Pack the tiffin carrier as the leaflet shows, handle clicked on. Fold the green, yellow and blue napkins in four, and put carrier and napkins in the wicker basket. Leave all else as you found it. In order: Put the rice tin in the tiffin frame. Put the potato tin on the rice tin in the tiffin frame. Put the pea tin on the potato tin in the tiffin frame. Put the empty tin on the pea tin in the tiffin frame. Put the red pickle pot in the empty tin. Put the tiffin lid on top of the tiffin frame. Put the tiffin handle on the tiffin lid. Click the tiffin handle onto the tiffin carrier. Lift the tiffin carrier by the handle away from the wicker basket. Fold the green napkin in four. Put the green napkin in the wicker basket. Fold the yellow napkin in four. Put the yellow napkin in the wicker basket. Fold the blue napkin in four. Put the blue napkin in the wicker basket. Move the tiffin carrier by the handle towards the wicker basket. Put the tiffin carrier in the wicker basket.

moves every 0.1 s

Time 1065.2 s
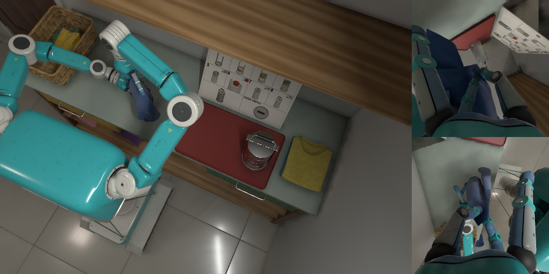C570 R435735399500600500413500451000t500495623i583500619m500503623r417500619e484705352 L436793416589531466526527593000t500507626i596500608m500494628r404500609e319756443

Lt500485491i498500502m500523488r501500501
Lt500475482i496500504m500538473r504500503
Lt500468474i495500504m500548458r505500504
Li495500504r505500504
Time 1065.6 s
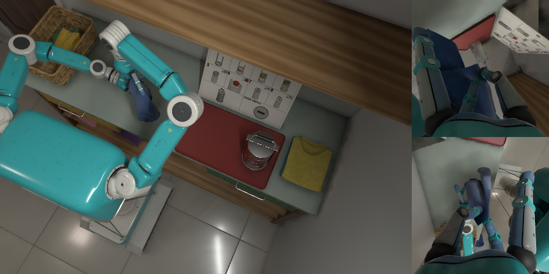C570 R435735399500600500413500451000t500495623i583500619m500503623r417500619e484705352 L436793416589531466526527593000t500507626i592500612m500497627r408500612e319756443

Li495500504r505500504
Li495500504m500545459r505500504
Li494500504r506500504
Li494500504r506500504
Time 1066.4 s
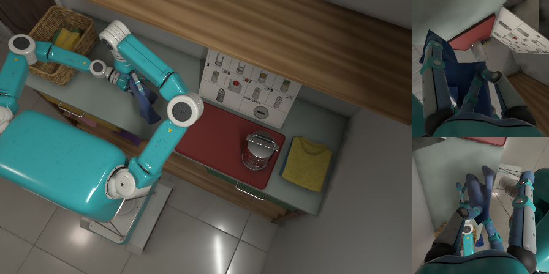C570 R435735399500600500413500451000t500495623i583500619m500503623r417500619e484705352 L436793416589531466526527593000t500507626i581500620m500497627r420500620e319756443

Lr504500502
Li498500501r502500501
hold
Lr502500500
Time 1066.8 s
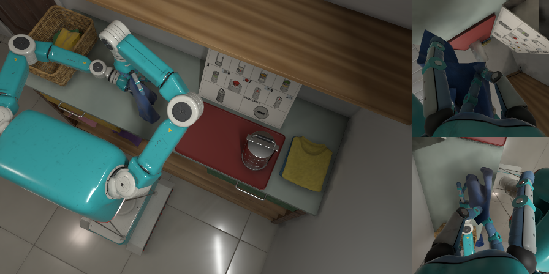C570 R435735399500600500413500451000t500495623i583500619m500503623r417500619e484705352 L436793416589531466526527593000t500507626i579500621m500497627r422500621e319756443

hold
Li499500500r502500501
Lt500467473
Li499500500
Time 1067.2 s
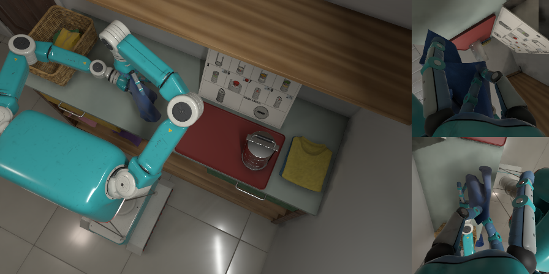C570 R435735399500600500413500451000t500495623i583500619m500503623r417500619e484705352 L436793415589531466526527593000t500507626i578500621m500497627r424500622e319756443

Li498500501
hold
hold
Lt500468474
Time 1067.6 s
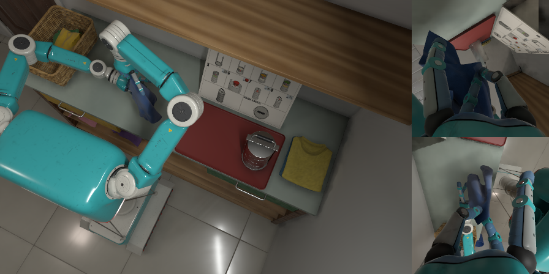C570 R435735399500600500413500451000t500495623i583500619m500503623r417500619e484705352 L435793415589531466526527593000t500507625i576500622m500497627r424500622e319756443

hold
hold
hold
hold
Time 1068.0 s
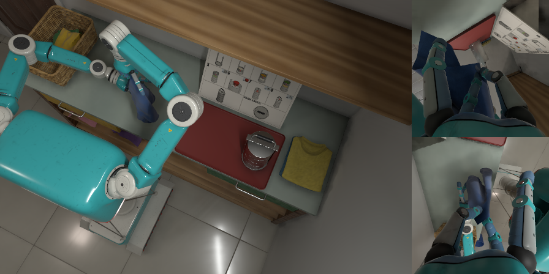C570 R435735399500600500413500451000t500495623i583500619m500503623r417500619e484705352 L435793415589531466526527593000t500507626i576500622m500497627r424500622e319756443

hold
hold
hold
hold
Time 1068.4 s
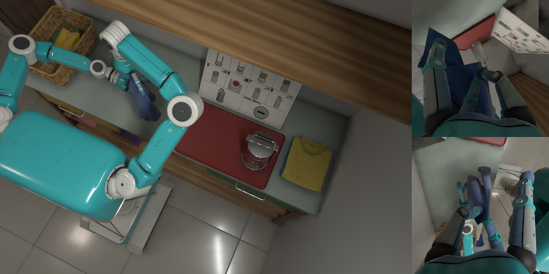C570 R435735399500600500413500451000t500495623i583500619m500503623r417500619e484705352 L436793416589531466526527593000t500507626i576500622m500497627r424500622e319756443

hold
hold
hold
hold
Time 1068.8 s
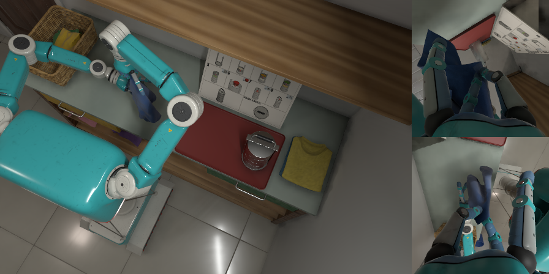C570 R435735399500600500413500451000t500495623i583500619m500503623r417500619e484705352 L436793416589531466526527593000t500507626i576500622m500497627r424500622e319756443

hold
hold
hold
hold
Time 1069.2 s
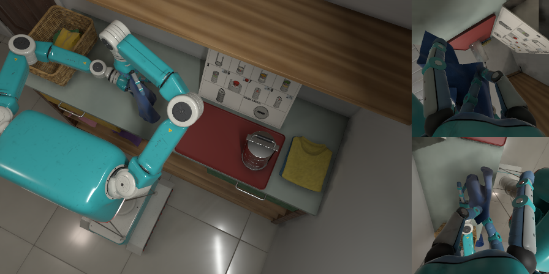C570 R435735399500600500413500451000t500495623i583500619m500503623r417500619e484705352 L435793415589531466526527593000t500507625i576500622m500497627r424500622e319756443

hold
hold
hold
R499499498501499500500 L497498500501500501500
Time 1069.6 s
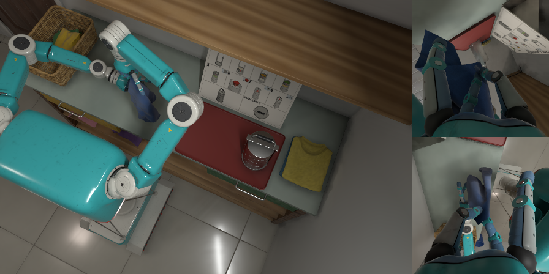C570 R435735399500600500413500451000t500495623i583500619m500503623r417500619e484705352 L435793416589531466526526593000t500507625i576500622m500497627r424500622e319756443

L494497500502500503500
R500500498501498501500 L491497501503501504500
R500501498501497502500 L488496502503502504500
R499502498501497502500 L486497502503502505500
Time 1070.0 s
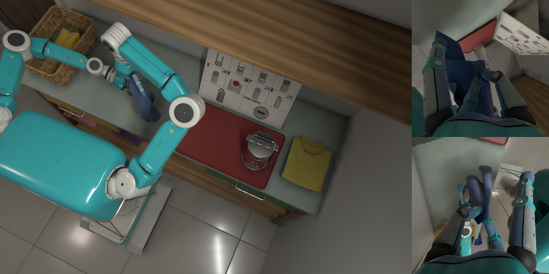C570 R435736399498600501415499448000t500495623i583500619m500503623r417500619e486705351 L431792417586537466526524593000t500507626i576500622m500497627r424500622e318749443

R499502497501497501500 L485496502503501506500
R500503496502496501500 L484495502503501507500
R500503497502496502500 L484495503504502507500
R499503497501496502500 L485496502504502506500
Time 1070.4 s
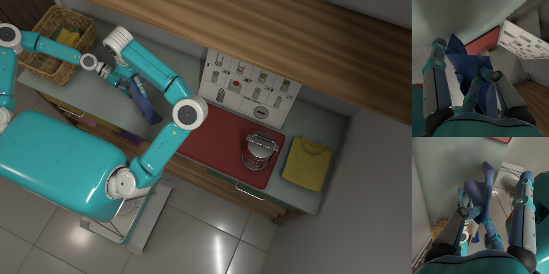C570 R435738398496600503418498443000t500495623i583500619m500503623r417500619e488707350 L424791418582547466526522594000t500507626i576500622m500497627r424500622e315738442

R499502497501497501500 L485496503504502506500
R499502497501497501500 L485495502504502507500
R500502497502496502500 L485494501504502507500
R500502497502496502500 L486494501503502506500
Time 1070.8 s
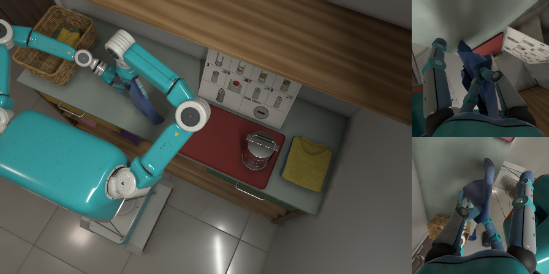C570 R435740397493600505421498439000t500495623i583500619m500503623r417500619e490708349 L418790419576557467527519595000t500507626i576500622m500497627r424500622e313728440

R499502497501496501500e504501496 L486494501503502506500
R499502498501496501500 L486493501504502506500
R499502497501497502500 L487492501504502506500
R500503497502497502500 L487493501504502507500
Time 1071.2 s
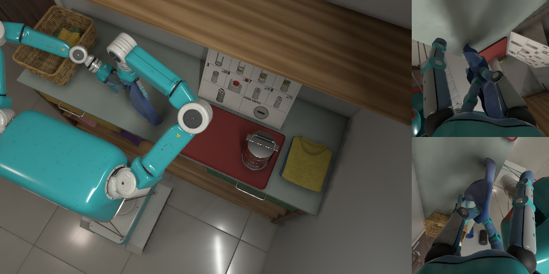C570 R434741396491599507424497435000t500495623i583500619m500503623r417500619e491709348 L412788420569565468528516595000t500507625i576500622m500497627r424500622e311720437

R500503497502496501500 L486493501504501507500
R499503497501496501500 L486493500504501506500
R499502497501497502500 L487492500503502506500
R500502498502497502500 L488492500503502506500
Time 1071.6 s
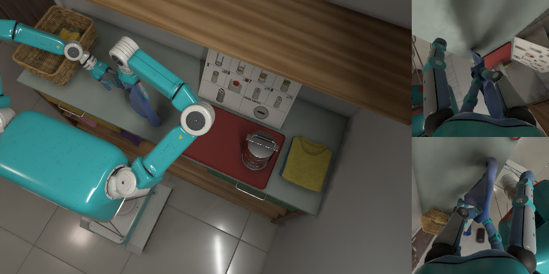C570 R434743395488599508427497431000t500495623i583500619m500503623r417500619e493711347 L406785421562573471529514595000t500507625i576500622m500497627r424500622e310711432

R500502498502496501500 L488491500504502507500
R499503497501496501500 L488491499504502507500
R499502497501496501500 L489490499504502506500
R500502497501496502500 L489490499504502506500
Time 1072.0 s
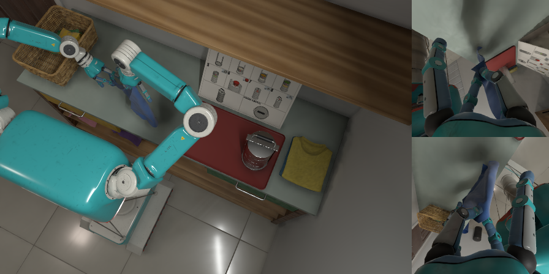C570 R434744395486599510432497427000t500495623i583500619m500503623r417500619e495712346 L401782421554580474530511595000t500507625i576500622m500497627r424500622e310704428

R500503497502497502500 L488490499504502507500
R499503497502497501500 L488490498504502507500
R499502497501496501500 L489490498504501506500
R499502498501496502500 L490489499503501506500
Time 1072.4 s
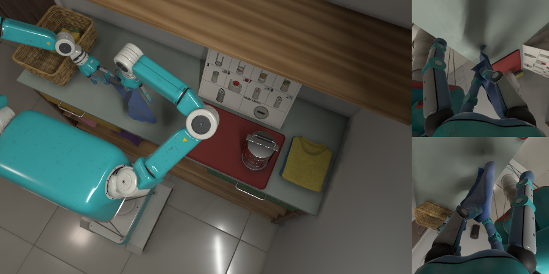C570 R434746394483598511436497423000t500495623i583500619m500503623r417500619e497714345 L396778421546586477531508595000t500507625i576500622m500497627r424500622e309698423

R500503498501497502500 L490489498503502506500
R500503497502497501500 L491489498504502506500
R499502497502496501500 L491489497504502507500
R499502497501496502500 L492488497504502507500
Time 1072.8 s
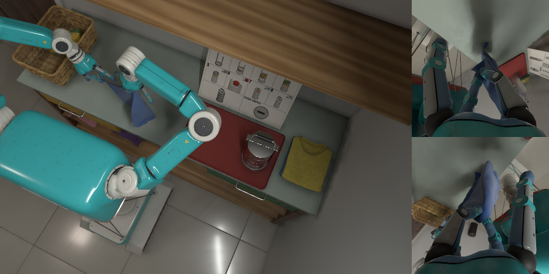C570 R434748393480597512440498420000t500495623i583500619m500503623r417500619e499716344 L392774420537591481533506594000t500507625i576500622m500497627r424500622e309693418

R500503497501496502500 L492488497504502506500
R500503497502496501500 L492488497503502506500
R499502497502497501500 L492488496503502506500
R499502498501497502500 L492487496504502506500e500493492
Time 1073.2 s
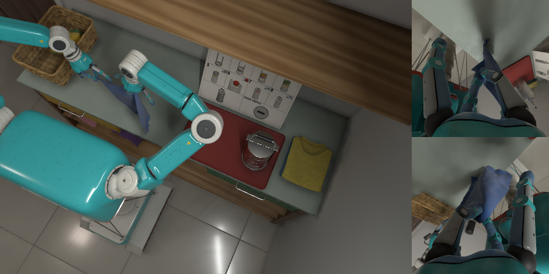C570 R434749392477596513444498417000t500495623i583500619m500503623r417500619e500718343 L388769419528595485536504593000t500507625i576500622m500497627r424500622e309689413

R500502498501496502500 L492488496504502507500e499495494
R500502497501496501500 L493488496504502507500e500496495
R500503497501497501500 L494487496504502506500e500496494
R499503497502497502500 L494486495503502506500e501495494
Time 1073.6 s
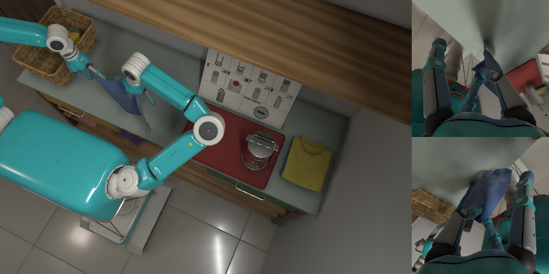C570 R434751392474596513448498414000t500495623i583500619m500503623r417500619e502720342 L385764418519598490538502593000t500507625i576500622m500496627r424500622e309686411

R499503497502496502500 L494487495503502506500e502496495
R500502497501496501500 L495487495504502506500e502496495
R500502498501496501500 L495487495504501507500e502497496
R499502498502496501500 L494487495504501507500e503497496
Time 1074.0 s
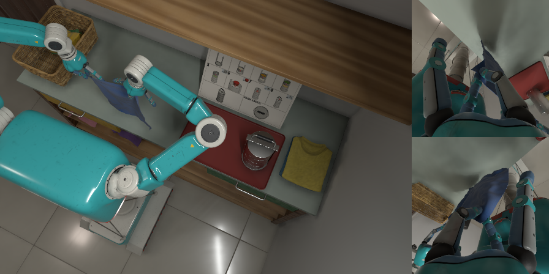C570 R433753391471595514454499411000t500495623i583500619m500503623r417500619e503722341 L382759416509600495540501592000t500507625i576500622m500496627r424500622e309685408

R500503498502497501500 L495487495503502506500e502497496
R500502497501497501500 L495488496503502505500
R500502498501497501500 L496490497503501504500
R500501498 L497493497502501503500
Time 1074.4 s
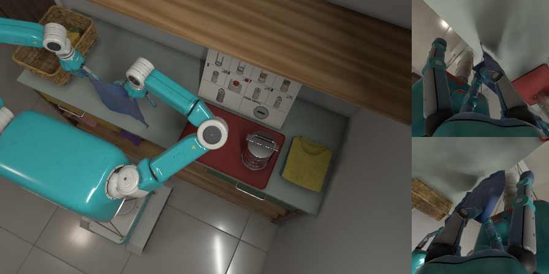C570 R433754390469594515457500410000t500495623i583500619m500503623r417500619e505723340 L380755415502600500541499591000t500507625i576500622m500496627r424500622e310683406

R500500498500499501500 L498495498501501503500
R499499499
Re500497498 L499498499
hold
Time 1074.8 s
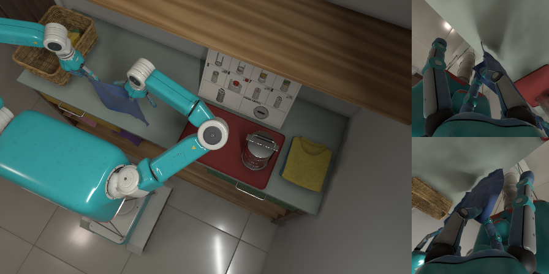C570 R433754390468594514458500409000t500495623i583500619m500503623r417500619e505723339 L380754415500600500542500591000t500507625i576500622m500496627r424500622e311682405

hold
hold
hold
hold
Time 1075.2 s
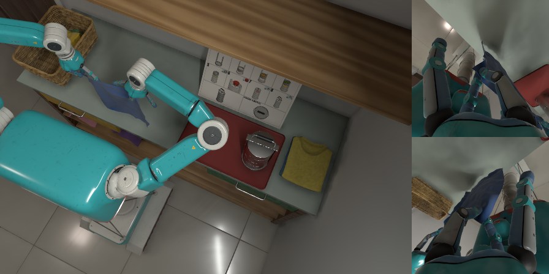C570 R433754390468594514458500409000t500495623i583500619m500503623r417500619e505723339 L380754415500600500542500591000t500507625i576500622m500496627r424500622e311682405

hold
hold
hold
R500499499
R500502499 L499502499
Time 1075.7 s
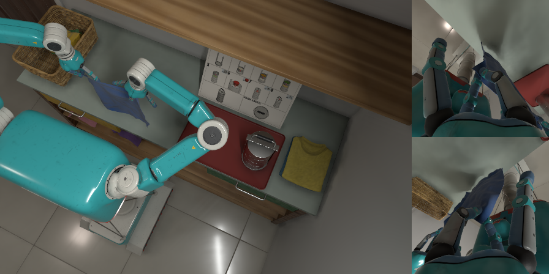C570 R433754390468594514458500409000t500495623i583500619m500503623r417500619e505723339 L380754414500600500542500591000t500507625i576500622m500496627r424500622e311682405

R500506499500500499500 L499505499
R500510499 L499510500
R500512500500499498500 L498513500
R500515500 L498515501
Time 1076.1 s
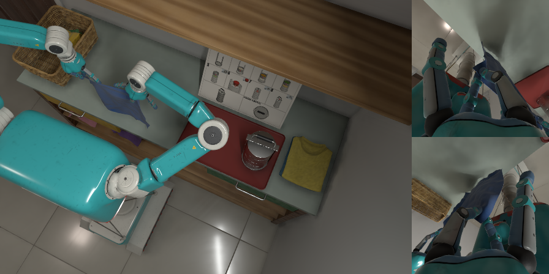C570 R433759390470594514458500409000t500495623i583500619m500503623r417500619e505725340 L380759415500600500542500591000t500507625i576500622m500496627r424500622e311683406

R500516501499500498500 L498516502
R501515503 L500514504
R503512506500500498500 L502512506
R505509509 L503510510
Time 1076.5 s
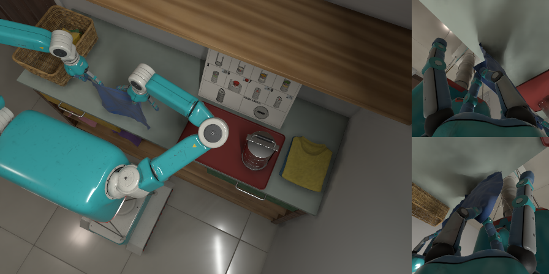C570 R434765392472595513458500409000t500495623i583500619m500503623r417500619e505728342 L380765416500600500542500591000t500507625i576500622m500496627r424500622e313685409

R507507513 L505507513
R507506515 L506505515
R508505516 L506505516
R508505515 L506505516
